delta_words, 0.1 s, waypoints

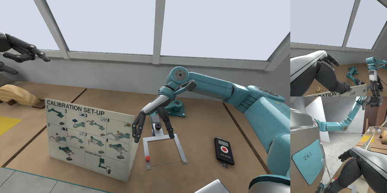R 29 300 156, 7 67 -73, -99 -1 -10, 96, tips 15 -11 123, 21 103 125, 4 102 126. L -306 97 253, 80 58 -14, -17 0 -98, 43, tips 15 -7 124, 15 -87 126, 6 -43 74. Base. Head -20 40. Camera 548, 0 64 76, 100 0 0

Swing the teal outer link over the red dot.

Rt500499500i501502499m500503500 L right 0 tipaway 0 close 1t500500500i500500500m500500499 E504500
